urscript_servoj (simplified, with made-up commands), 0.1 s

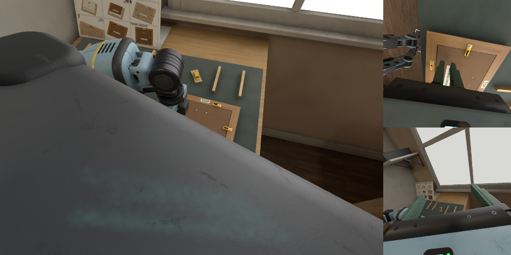R joints 75 41 -20 133 -116 69 33, 437 -133 519, 71 69 -11, 69 -72 -7, 110. L joints 60 57 -65 128 66 -94 -13, 336 250 65, 0 0 -100, 98 20 0, 14. Torso joints 498. Base. Head 32 59. Camera 97 36 556, 43 27 -86, 53 -85 0
right: servoj([1.3090, 0.7236, -0.3426, 2.3293, -2.0275, 1.2013, 0.5835])
right: rq_move(0)
left: servoj([1.0514, 0.9984, -1.1295, 2.2355, 1.1493, -1.6420, -0.2354])
left: rq_move(222)
set_torso([0.498])
set_base([0.000, 0.000, 0.0000])
set_head([0.5630, 1.0308])

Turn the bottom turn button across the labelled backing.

left: servoj([1.0316, 0.9479, -1.1538, 2.3175, 1.1178, -1.6826, -0.1247])
set_head([0.5624, 1.0293])
